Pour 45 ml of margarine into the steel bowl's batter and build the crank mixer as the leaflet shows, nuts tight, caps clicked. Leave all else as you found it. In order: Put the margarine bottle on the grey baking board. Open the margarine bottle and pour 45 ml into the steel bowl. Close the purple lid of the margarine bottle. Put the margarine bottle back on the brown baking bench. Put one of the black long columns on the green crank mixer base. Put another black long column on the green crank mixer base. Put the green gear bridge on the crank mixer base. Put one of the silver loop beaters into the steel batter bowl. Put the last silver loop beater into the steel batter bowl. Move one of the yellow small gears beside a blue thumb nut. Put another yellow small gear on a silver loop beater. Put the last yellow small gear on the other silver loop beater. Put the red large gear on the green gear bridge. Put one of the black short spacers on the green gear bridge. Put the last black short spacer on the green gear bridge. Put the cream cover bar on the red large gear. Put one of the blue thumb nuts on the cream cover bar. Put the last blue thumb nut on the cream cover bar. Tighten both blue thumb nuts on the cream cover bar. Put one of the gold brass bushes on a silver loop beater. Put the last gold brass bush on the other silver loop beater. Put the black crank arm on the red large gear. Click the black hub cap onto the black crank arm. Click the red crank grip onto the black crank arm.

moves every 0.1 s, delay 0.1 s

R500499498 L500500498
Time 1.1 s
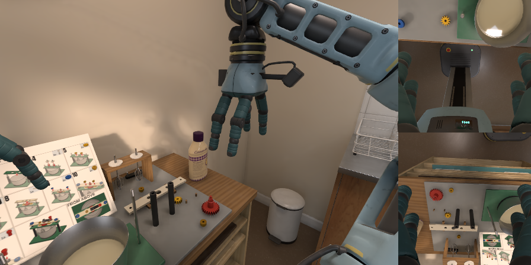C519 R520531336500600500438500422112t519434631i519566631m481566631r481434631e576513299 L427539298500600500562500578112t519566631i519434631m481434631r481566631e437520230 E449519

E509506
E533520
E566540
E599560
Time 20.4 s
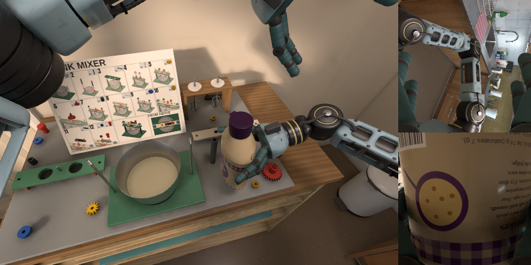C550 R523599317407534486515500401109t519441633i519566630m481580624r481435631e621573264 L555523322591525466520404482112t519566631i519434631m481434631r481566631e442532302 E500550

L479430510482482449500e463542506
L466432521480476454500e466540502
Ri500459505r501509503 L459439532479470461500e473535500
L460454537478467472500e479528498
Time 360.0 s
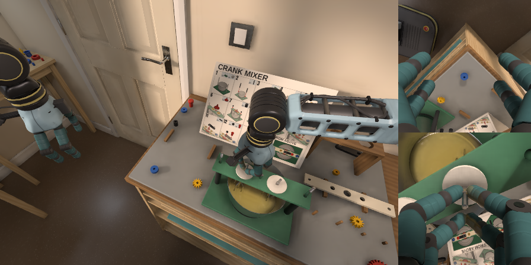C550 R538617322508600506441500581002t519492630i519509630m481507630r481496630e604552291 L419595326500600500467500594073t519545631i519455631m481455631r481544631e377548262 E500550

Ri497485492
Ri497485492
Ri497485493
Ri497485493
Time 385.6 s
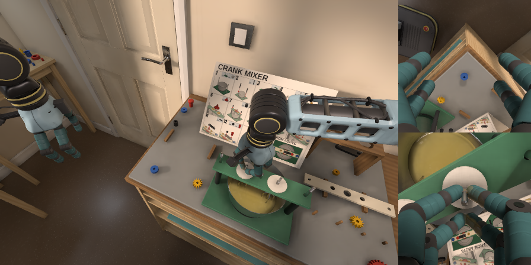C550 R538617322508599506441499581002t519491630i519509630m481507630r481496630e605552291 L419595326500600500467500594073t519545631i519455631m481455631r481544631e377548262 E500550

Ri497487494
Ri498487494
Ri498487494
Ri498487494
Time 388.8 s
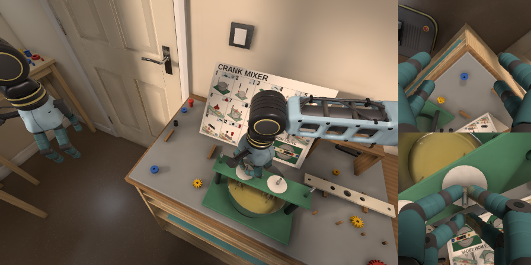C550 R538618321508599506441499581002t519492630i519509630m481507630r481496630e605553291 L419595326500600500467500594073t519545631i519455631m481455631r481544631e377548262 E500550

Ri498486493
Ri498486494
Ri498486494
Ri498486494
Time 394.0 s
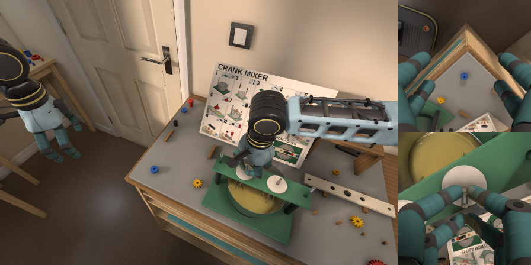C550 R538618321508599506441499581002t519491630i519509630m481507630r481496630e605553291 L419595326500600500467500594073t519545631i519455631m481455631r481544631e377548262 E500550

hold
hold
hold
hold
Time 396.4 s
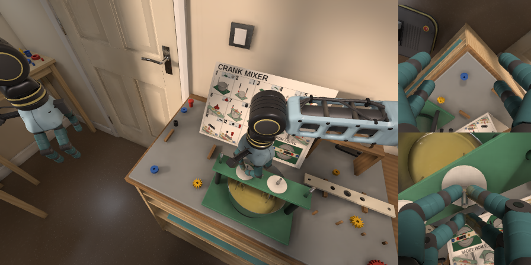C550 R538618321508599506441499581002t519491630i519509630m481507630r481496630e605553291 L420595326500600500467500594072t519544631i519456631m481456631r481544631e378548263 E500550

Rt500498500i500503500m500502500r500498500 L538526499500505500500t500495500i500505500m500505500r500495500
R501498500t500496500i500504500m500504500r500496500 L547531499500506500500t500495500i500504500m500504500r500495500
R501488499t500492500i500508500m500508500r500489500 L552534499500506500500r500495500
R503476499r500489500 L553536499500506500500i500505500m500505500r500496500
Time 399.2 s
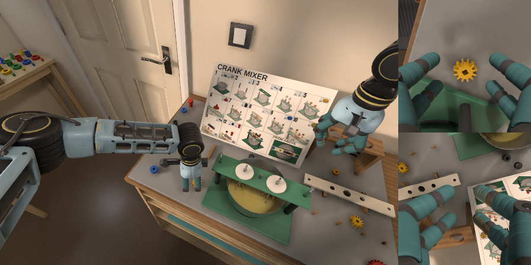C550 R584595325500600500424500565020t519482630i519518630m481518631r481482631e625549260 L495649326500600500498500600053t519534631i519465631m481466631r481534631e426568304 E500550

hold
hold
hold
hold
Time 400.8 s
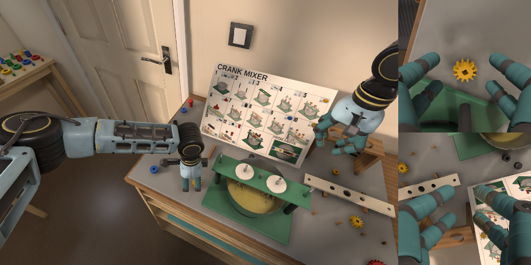C550 R584595325500600500424500565020t519482630i519518630m481518631r481482631e625549260 L495649326500600500498500600053t519534631i519465631m481465631r481534631e426568304 E500550

hold
hold
hold
hold
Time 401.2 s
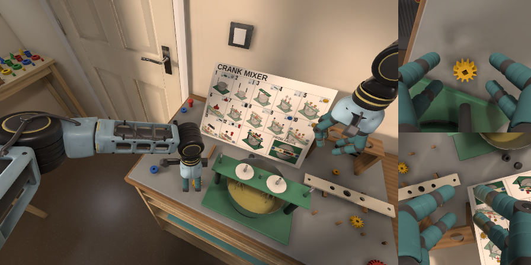C550 R584595325500600500424500565020t519482630i519518630m481518631r481482631e625549260 L495649326500600500498500600053t519534631i519465631m481466631r481534631e426568304 E500550

L498509500
L498517500500500501500
L498521500
L498519499
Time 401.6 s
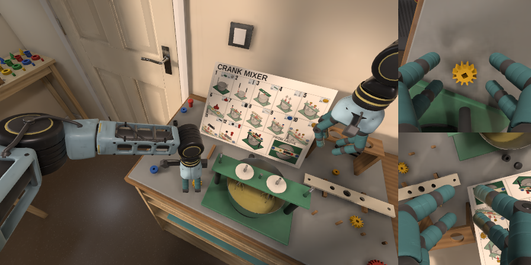C550 R584595325500600500424500565020t519482630i519518630m481518631r481482631e625549260 L495653327500600500498500600053t519534631i519465631m481466631r481534631e427571304 E500550

L499513498
hold
L499501499
hold
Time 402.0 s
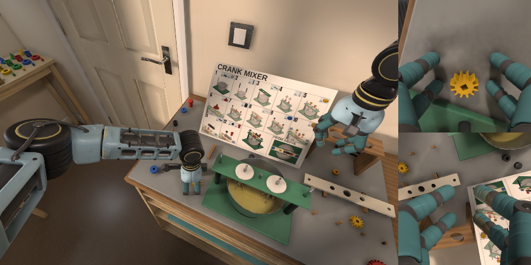C550 R584595325500600500424500565020t519482630i519518630m481518631r481482631e625549260 L495657326500600500498500600053t519534631i519465631m481466631r481534631e428572304 E500550

hold
hold
hold
Lm500500501
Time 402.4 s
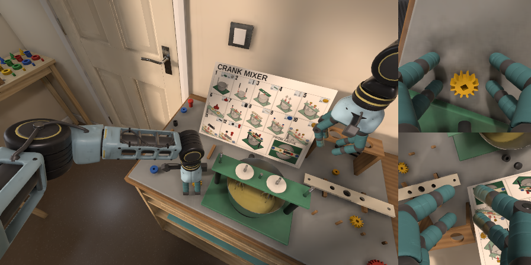C550 R584595325500600500424500565020t519482630i519518630m481518631r481482631e625549261 L495657327500600500498500600053t519534631i519465631m481465631r481534631e428572304 E500550

hold
Lr500501501
L499501499500500500500
hold
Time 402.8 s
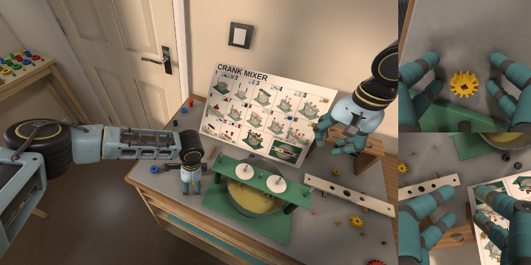C550 R584595325500600500424500565020t519482630i519518630m481518631r481482631e625549261 L495656327500600500498500600053t519534631i519465631m481466631r481534631e428572304 E500550

hold
Lr500501500
hold
hold
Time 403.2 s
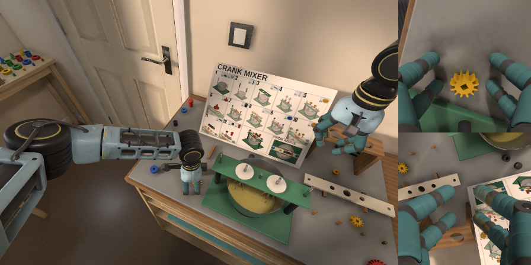C550 R584595325500600500424500565020t519482630i519518630m481518631r481482631e625549261 L495656327500600500498500600053t519534631i519465631m481466631r481534631e428572304 E500550

hold
hold
hold
hold
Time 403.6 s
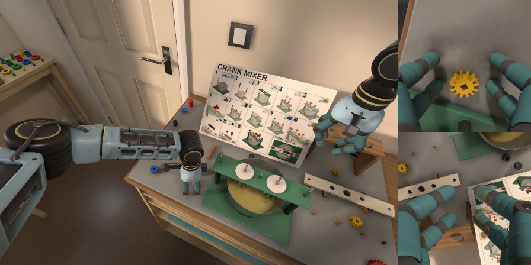C550 R584595325500600500424500565020t519482630i519518630m481518631r481482631e625549261 L495656327500600500498500600053t519534631i519465631m481466631r481534631e428572304 E500550

hold
hold
Lm500499500
hold
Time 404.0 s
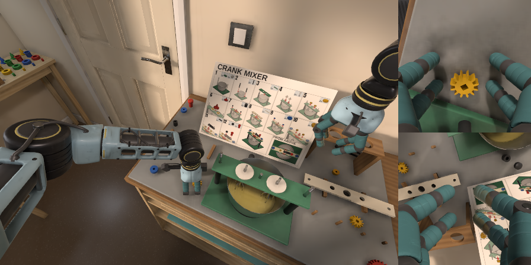C550 R584595325500600500424500565020t519482630i519518630m481518631r481482631e625549261 L495656327500600500498500600053t519534631i519465631m481466631r481534631e428572304 E500550

hold
Lr500502500
hold
hold
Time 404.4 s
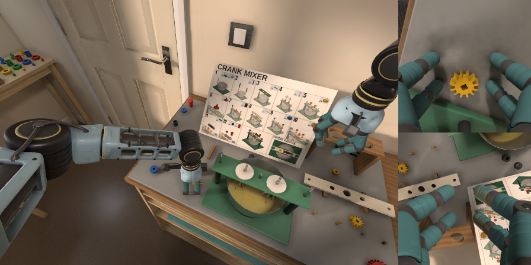C550 R584595325500600500424500565020t519482630i519518630m481518631r481482631e625549261 L495656327500600500498500600053t519534631i519465631m481465631r481534631e428572304 E500550

hold
Lt500492500i500508500m500508500r500492500
Lt500488500i500512500m500512500r500488500
Lt500488500i500512500
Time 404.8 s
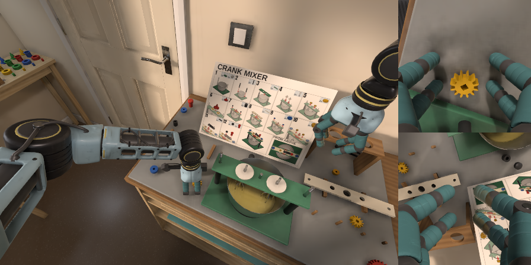C550 R584595325500600500424500565020t519482630i519518630m481518631r481482631e625549261 L495656327500600500498500600041t519528631i519471631m481469631r481531631e428572304 E500550

Lt500495500i500511500m500512500r500488500
Lt500495500i500505500m500506500r500495500
Li500504500m500506500r500495500
Lt500499500i500501500r500498500
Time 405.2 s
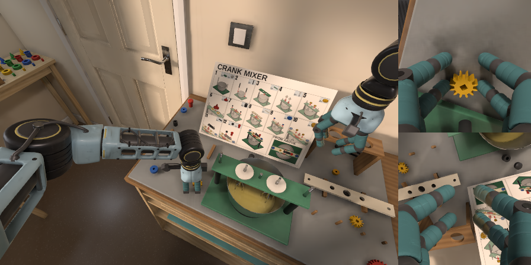C550 R584595325500600500424500565020t519482630i519518630m481518631r481482631e625549261 L495656327500600500498500600025t519521631i519480631m481475632r481522631e428572304 E500550

Lt500495498i500510497m500513496r500488496
Lt500489495i500519492m500522492r500479492
Lt500485494i500524489m500527489r500474489
L499496499t500490496i500517492
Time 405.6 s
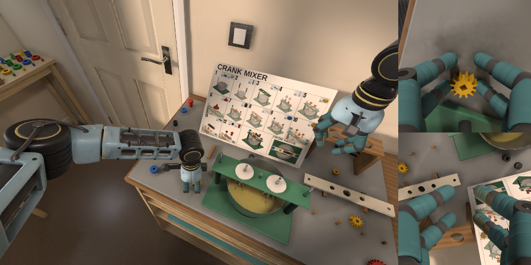C550 R584595325500600500424500565020t519482630i519518630m481518631r481482631e625549261 L495657327500600500498500600004t519512628i519492627m481478631r481520630e428572304 E500550

L499483499t500510505i500486506m500502501r500499501
L501465499t500509505m500504501
L503450498m500505500
L505441497m500507499r500496499e495470505
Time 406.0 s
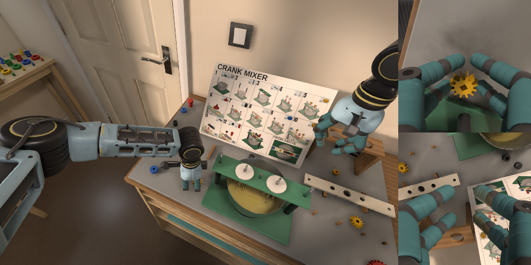C550 R584595325500600500424500565020t519482630i519518630m481518631r481482631e625549260 L496646326500600500498500600017t519517631i519485630m481478632r481522632e426568304 E500550

L506436497t500501500i500497501m500507499r500494499
L506435497m500507499
L507434497m500508498r500493498
L508435497r500492498
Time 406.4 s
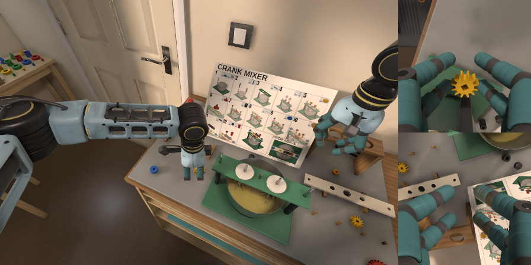C550 R584595325500600500424500565020t519482630i519518630m481518631r481482631e625549260 L498627326500600500498500600020t519518631i519482631m481478632r481523632e425557306 E500550

L513438496499499500500m500509498r500491498
L522446494499498500500m500509497r500490498e521474504
L538464491500498500500r500490497
L552482488500497500500m500510497r500489497
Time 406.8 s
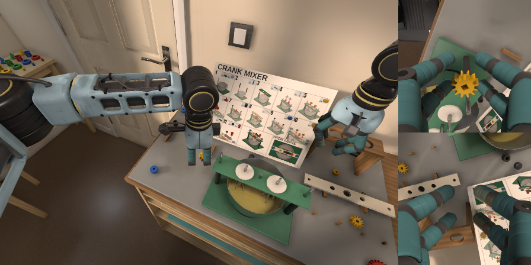C550 R584595325500600500424500565020t519482630i519518630m481518631r481482631e625549260 L506605324500600500496500600020t519518631i519482631m481479632r481522632e431548307 E500550

L560494486500497499500m500510497r500488497
L559500486500497499500m500511496r500488496
L549504488500498499500r500487496
L535506491500498499500m500512496
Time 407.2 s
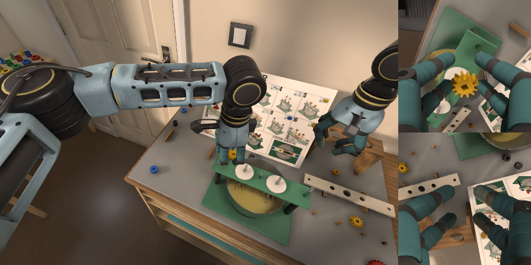C550 R584595325500600500424500565020t519482630i519518630m481518631r481482631e624549260 L524603320499600500493500600020t519518631i519482631m481479632r481522632e451548307 E500550

L519504494r500487496
Lm500513496r500486496
Lm500514495r500486495
Lr500485495
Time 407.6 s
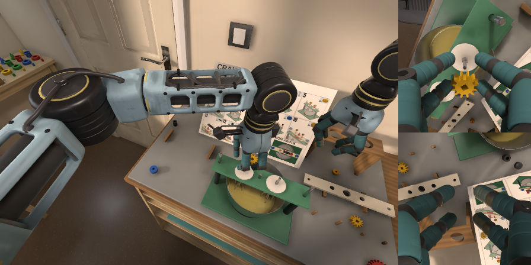C550 R584595325500600500424500565020t519482630i519518630m481518631r481482631e624549261 L531605319500600499491501600020t519518631i519482631m481479632r481521632e455549307 E500550

Lm500515495
Lr500484495
Lm500516495r500484494
Lr500483494
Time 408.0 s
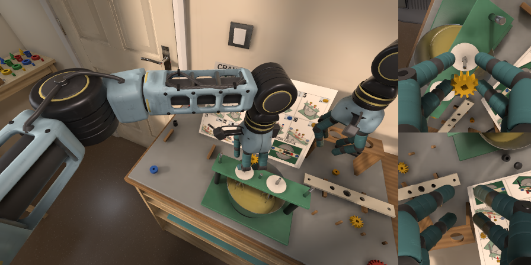C550 R584595325500600500424500565020t519482630i519518630m481518631r481482631e624549260 L532605319500600500491501600020t519518631i519482631m481479632r481521632e455549307 E500550

hold
Lm500517494r500483494
Lm500518494r500482494
hold
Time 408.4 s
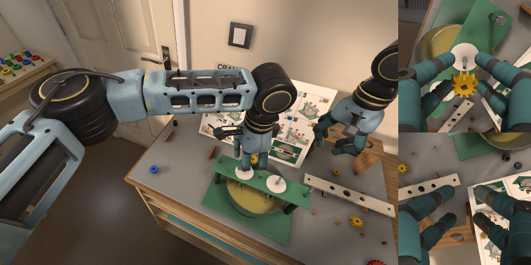C550 R584595325500600500424500565020t519482630i519518630m481518631r481482631e624549261 L531605319500600500491501600020t519518631i519482631m481479632r481521632e455549307 E500550

Lm500519494r500481493
Lm500519493
hold
Lm500520493r500480493
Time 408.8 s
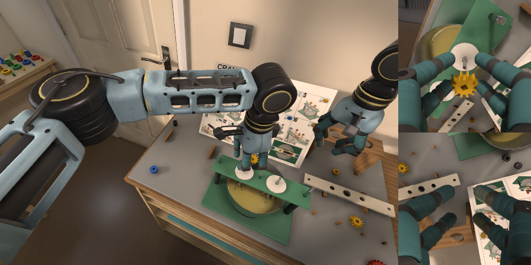C550 R584595325500600500424500565020t519482630i519518630m481518631r481482631e624549261 L531605319500600500491501600020t519518631i519482631m481479632r481521632e455549307 E500550

Lr500480492
Lm500521493
Lm500521492r500479492
Lm500522492r500479492
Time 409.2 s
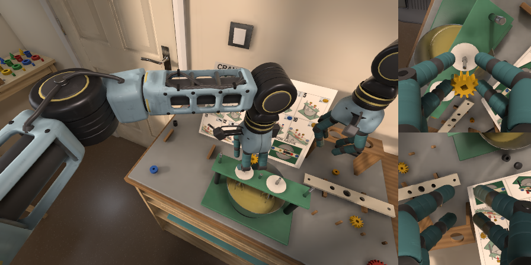C550 R584595325500600500424500565020t519482630i519518630m481518631r481482631e624549261 L531605319500600500491501600020t519518631i519482631m481479632r481521631e455549307 E500550

hold
Lr500478492
Lm500523491r500478491
hold
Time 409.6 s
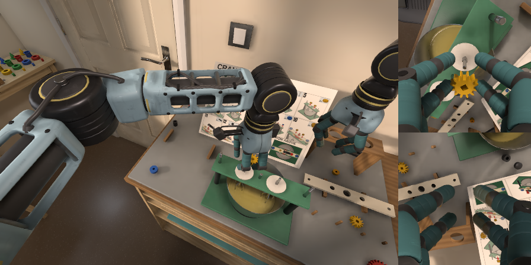C550 R584595325500600500424500565020t519482630i519518630m481518631r481482631e624549261 L531605319500600500491501600020t519518631i519482631m481479632r481521631e455549307 E500550

Lm500524491r500477491
hold
Lm500525490
Lr500476491
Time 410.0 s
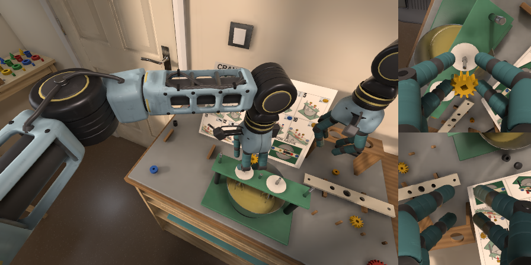C550 R584595325500600500424500565020t519482630i519518630m481518631r481482631e624549261 L531605319500600500491501600020t519518631i519482631m481479632r481521631e455549307 E500550

Lm500525490r500476490
hold
Lm500526489r500475490
hold
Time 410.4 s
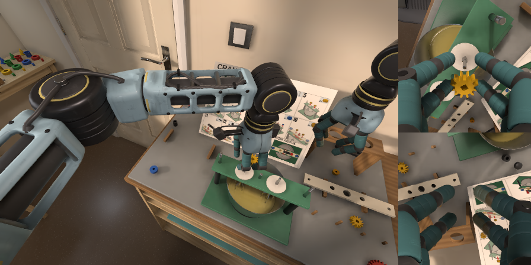C550 R584595325500600500424500565020t519482630i519518630m481518631r481482631e624549261 L531605319500600500491501600020t519518631i519482631m481479632r481521631e455549307 E500550

Lm500527489
Lr500474490
Lm500527488r500474489
Lm500527488r500473489
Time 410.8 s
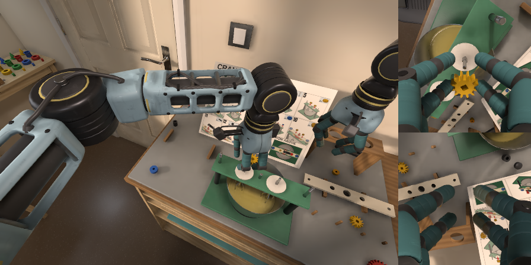C550 R584595325500600500424500565020t519482630i519518630m481518631r481482631e624549261 L531605319500600500491501600020t519518631i519482631m481480632r481521632e455549307 E500550

Lm500528488
Lr500472488
hold
Lm500528487
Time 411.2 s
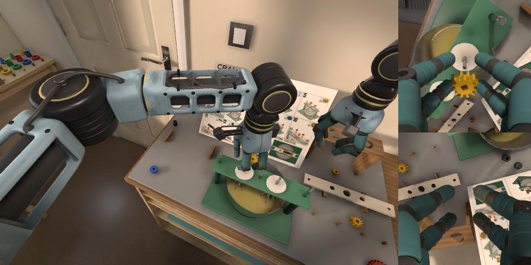C550 R584595325500600500424500565020t519482630i519518630m481518631r481482631e624549261 L531605319500600500491501600020t519518631i519482631m481480632r481521632e455549307 E500550

Lm500529487
Lr500471487
hold
Lm500529486r500470487
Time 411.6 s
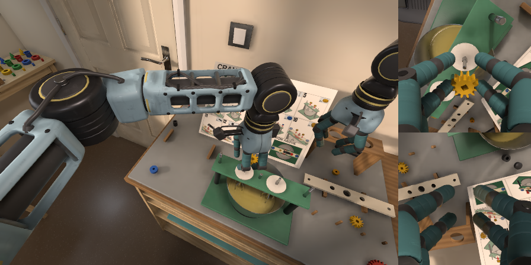C550 R584595325500600500424500565020t519482630i519518630m481518631r481482631e624549261 L531605319500600500491501600020t519518631i519482631m481480632r481521632e455549307 E500550

hold
Lm500530486r500470486
hold
Lr500469486
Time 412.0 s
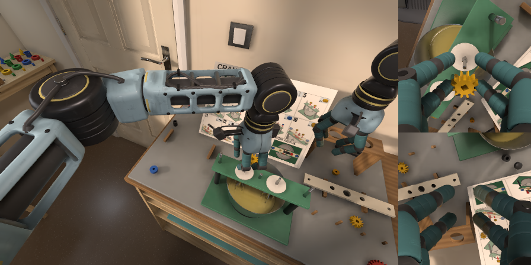C550 R584595325500600500424500565020t519482630i519518630m481518631r481482631e624549261 L531605319500600500491501600020t519518631i519482631m481480632r481521632e455549307 E500550

Lm500531485
Lr500469485
Lr500468485
hold
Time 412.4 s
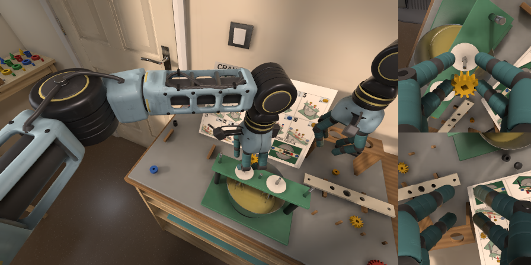C550 R584595325500600500424500565020t519482630i519518630m481518631r481482631e624549261 L531605319500600500491501600020t519518631i519482631m481480632r481521632e455549307 E500550

hold
Lm500532484r500468484
Lr500467484
hold
